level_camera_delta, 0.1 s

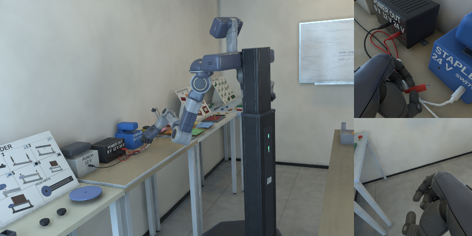R 632 425 2554, -36 71 60, 86 0 52, 10, tips 17 29 106, 18 65 108, 6 43 74, -10 40 66, -21 39 59. L -233 565 2071, -29 83 48, 75 -12 65, 1, tips 17 -35 106, 19 -56 108, 7 -45 63, -10 -42 56, -22 -42 51. Base. Camera 610, -1 20 98, 100 7 0

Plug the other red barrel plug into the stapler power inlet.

R500500500t500500500i500500500m500500500r500500500l500500500 L491498501499473498499t500494497i501506497m500501500r499500500l501501501 B500500500
